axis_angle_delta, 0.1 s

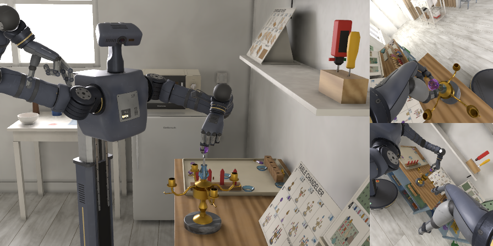R 220 -460 607, 0 0 -100, 50 87 0, 96, tips 15 -12 123, 24 106 124, 6 107 125, -10 40 66, -21 39 60. L 491 12 326, -20 6 -98, -34 93 12, 17, tips 15 -24 124, 16 -67 125, 6 -45 63, -10 -43 56, -22 -42 51. Base. Camera 1294 -1252 829, -56 79 -26, 81 58 1

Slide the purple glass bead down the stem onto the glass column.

right position: 0.0 0.0 0.0; thumb: 0.0 0.0 0.0; index: 0.0 0.0 0.0; middle: 0.0 0.0 0.0; ring: 0.0 0.0 0.0; little: 0.1 0.0 0.0
left position: -0.1 -0.1 -0.7; rotation: -0.97 0.25 0.00 1.5; gripper: 0.2; thumb: 0.2 -1.8 -0.5; index: 0.1 1.7 -0.6; ring: 0.0 0.0 0.0; little: 0.1 0.0 0.0
base: 0.0 0.0 0.0
